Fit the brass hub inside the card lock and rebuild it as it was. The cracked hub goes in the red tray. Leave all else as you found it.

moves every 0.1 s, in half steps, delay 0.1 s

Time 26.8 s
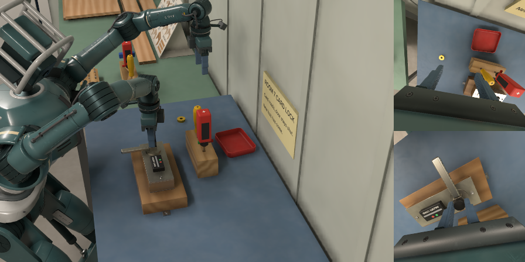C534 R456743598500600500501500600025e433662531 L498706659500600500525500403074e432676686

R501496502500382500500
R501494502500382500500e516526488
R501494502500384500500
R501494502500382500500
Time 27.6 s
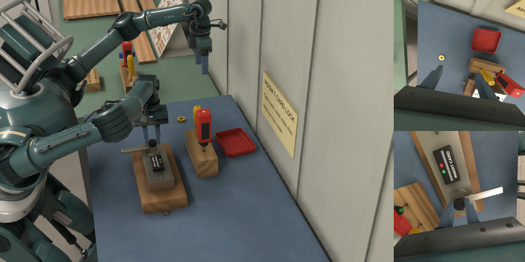C534 R457743598501600499403500474025e441675526 L498706659500600500525500403074e432676686

R500492503500384500500
R500492503500382500500e508520497
R500492503501382502500e506516498
R500492503500382500500e506516498
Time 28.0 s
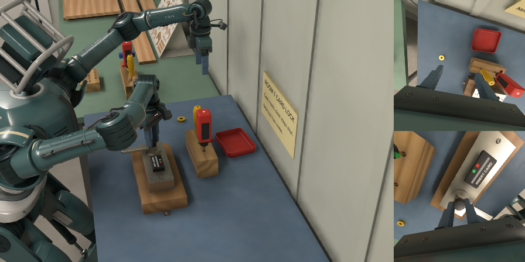C534 R457743598501600500456500410025e443681524 L498706659500600500525500403074e432676686

R501492502500382500500e505516496
R500492500500382500500
R500492500500384500500
R500492500500386500500
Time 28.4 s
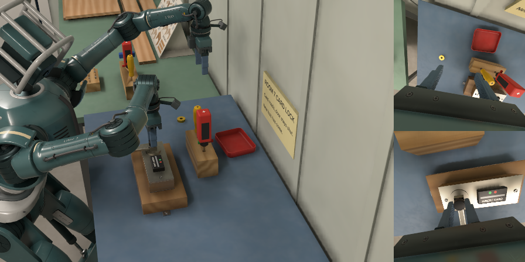C534 R457743598500600500540500408025e444685524 L498706659500600500525500403074e432676686

R500490500500394500500
R500490500500414500500
R500490500499436498500
R500490500499466498500e498492501
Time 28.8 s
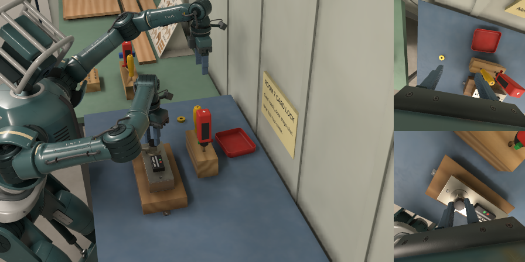C534 R457743598500600500590500456025e445690524 L498706659500600500525500403074e432676686

hold
hold
R500490500500500500500
hold
hold
